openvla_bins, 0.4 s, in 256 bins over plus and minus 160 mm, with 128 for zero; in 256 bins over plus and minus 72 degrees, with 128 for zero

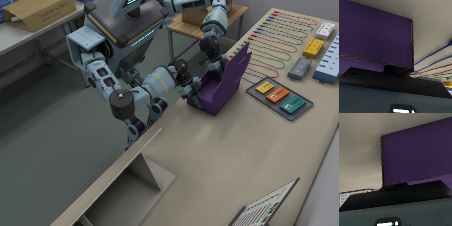R 149 -39 1247, 54 79 29, 60 -60 53, 12. L 293 -169 1366, 49 80 35, 60 -60 53, 12. Base. Camera 913, -7 -69 -72

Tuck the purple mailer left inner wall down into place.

127 118 117 128 128 128 59 126 114 113 128 128 128 60 128 128 128
